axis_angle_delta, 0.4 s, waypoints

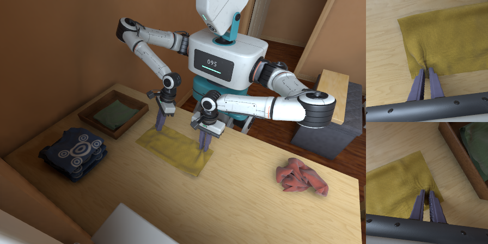R 410 -104 17, 27 -15 -95, -47 -88 0, 13. L 365 139 14, 5 0 -100, 9 -100 0, 13. Base. Camera 817 398 690, -54 -46 -71, -65 76 0

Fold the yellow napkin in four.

right position: -0.2 -0.4 -0.1; rotation: 0.48 0.88 0.04 0.5; gripper: 3.0
left position: 0.0 0.3 0.0; gripper: 2.5
base: 0.0 0.0 0.0
